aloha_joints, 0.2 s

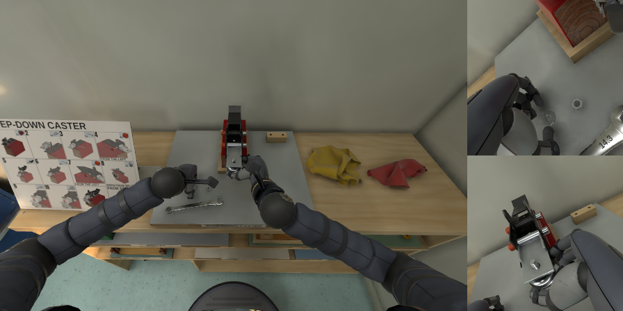R joints 22 28 -58 129 -16 -74 123, 476 -4 140, 46 71 -53, 83 -55 -1, 25, tips 15 19 124, 15 72 125, 6 45 63, -10 42 56, -22 42 51. L joints 29 38 -54 121 14 -84 59, 471 139 28, 0 0 -100, -100 1 0, 20, tips 16 -23 107, 17 -71 108, 7 -44 74, -10 -40 66, -22 -39 60. Torso joints 740. Base. Head 0 50. Camera 128 0 607, 64 0 -77, 0 -100 0
[0.500, 0.669, -0.940, 2.106, 0.251, -1.463, 1.038, 0.21, 0.016, -0.023, 0.107, 0.017, -0.071, 0.108, 0.007, -0.044, 0.074, -0.010, -0.040, 0.066, -0.022, -0.039, 0.060, 0.386, 0.486, -1.011, 2.259, -0.273, -1.284, 2.154, 0.26, 0.015, 0.019, 0.124, 0.015, 0.072, 0.125, 0.006, 0.045, 0.063, -0.010, 0.042, 0.056, -0.022, 0.042, 0.051, 0.740, 0.000, 0.000, 0.000, -0.001, 0.872]

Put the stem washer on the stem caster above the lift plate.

[0.483, 0.669, -0.948, 2.084, 0.235, -1.427, 1.034, 0.21, 0.017, -0.022, 0.107, 0.017, -0.072, 0.108, 0.007, -0.044, 0.074, -0.010, -0.040, 0.066, -0.021, -0.039, 0.060, 0.387, 0.485, -1.012, 2.259, -0.274, -1.285, 2.152, 0.10, 0.016, 0.037, 0.121, 0.018, 0.053, 0.121, 0.006, 0.045, 0.063, -0.010, 0.042, 0.057, -0.022, 0.042, 0.051, 0.740, 0.000, 0.000, 0.000, -0.003, 0.872]
